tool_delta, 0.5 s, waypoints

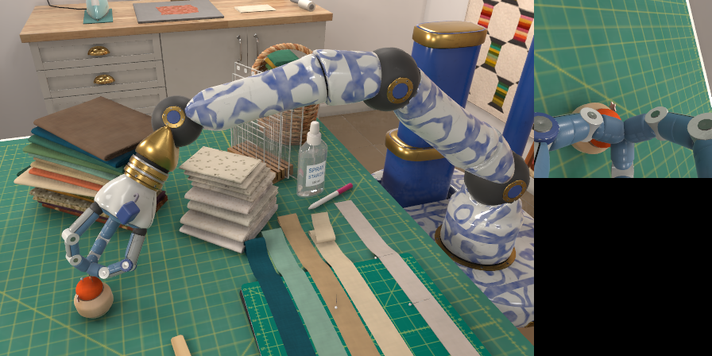R -255 461 476, -50 70 -51, -85 -29 44, 0, tips 0 -7 132, 7 4 133, -7 4 133. Camera 545, 0 54 84, 100 -1 0

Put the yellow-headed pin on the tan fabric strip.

R506503494t500504497i494496495m507496495
